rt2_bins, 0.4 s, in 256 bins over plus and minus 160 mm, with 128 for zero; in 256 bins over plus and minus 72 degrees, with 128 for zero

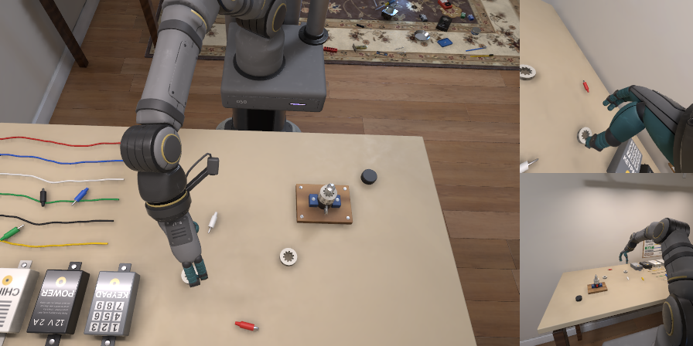R 644 -88 110, -1 0 -100, 95 30 -1, 60, tips 12 3 105, 20 76 106, 6 76 106. Base. Camera 786 17 677, -48 0 -88, -4 100 2

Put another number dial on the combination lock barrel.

0 135 117 84 128 128 118 63 128 128 128 128 128 128 128 128 128 128 128 128
